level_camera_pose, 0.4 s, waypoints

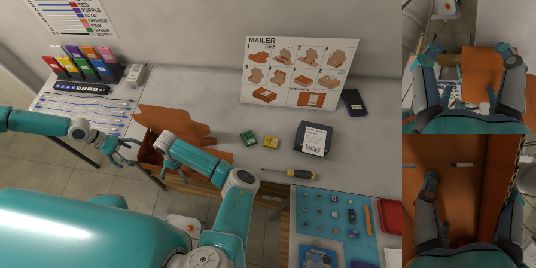R -210 876 319, -2 100 -7, -86 -5 -51, 126, tips 0 -73 123, 73 0 123, 0 72 123, -72 0 123. L -399 803 359, 56 81 -15, -40 43 81, 114, tips 0 64 124, 64 0 124, 0 -64 124, -64 0 124. Base. Camera 1653, -11 87 48, 99 13 0
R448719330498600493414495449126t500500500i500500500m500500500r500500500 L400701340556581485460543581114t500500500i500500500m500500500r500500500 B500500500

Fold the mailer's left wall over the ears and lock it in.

R448723329496599486414489450117t500514504i498500500m500501500r515500505 L412703347546587484457538582089t500491500i483500499m500517499r514500500
